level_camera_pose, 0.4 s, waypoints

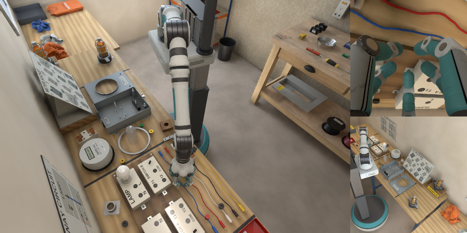R 35 923 361, 1 97 -23, 2 -23 -97, 36, tips 0 -26 146, 24 -8 147, 16 21 146, -16 21 146, -25 -8 147. Base. Camera 1889, 0 78 62, 100 0 0
R509731340501597477502477403036t500500500i500500500m500500500r500500500l500500500 B500500500

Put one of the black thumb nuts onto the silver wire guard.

R509731340501597477502477403037r500501500l499500500 B484517500
